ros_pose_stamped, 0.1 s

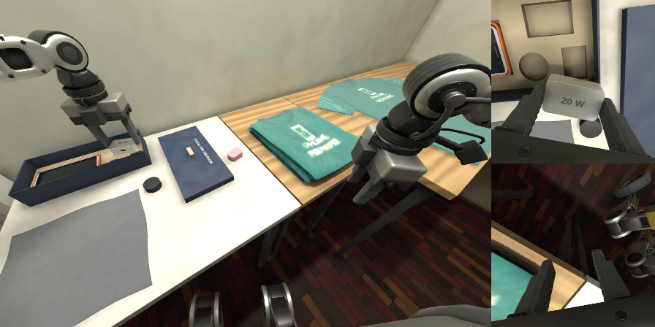R 299 -268 94, 0 0 -100, -95 31 0, 45. L 512 292 99, 0 -1 -100, 12 -99 1, 63. Base. Head -6 46. Camera 120 -8 381, 69 -7 -72, -11 -99 0
right_pose: {position: {x: 0.2993, y: -0.2678, z: 0.0944}, orientation: {x: 0.589, y: -0.808, z: 0.001, w: 0.002}}
right_gripper: {position: 0.0445}
left_pose: {position: {x: 0.5124, y: 0.2921, z: 0.0994}, orientation: {x: 0.998, y: 0.060, z: 0.000, w: 0.004}}
left_gripper: {position: 0.0631}
base: {forward: 0.0000, left: 0.0000, turn_left: 0.000}
head: {pan: -0.106, tilt: 0.802}

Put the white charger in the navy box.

right_pose: {position: {x: 0.2994, y: -0.2679, z: 0.0944}, orientation: {x: 0.589, y: -0.808, z: 0.001, w: 0.002}}
left_pose: {position: {x: 0.5512, y: 0.3261, z: 0.0984}, orientation: {x: 0.988, y: 0.152, z: 0.001, w: 0.000}}
left_gripper: {position: 0.0531}
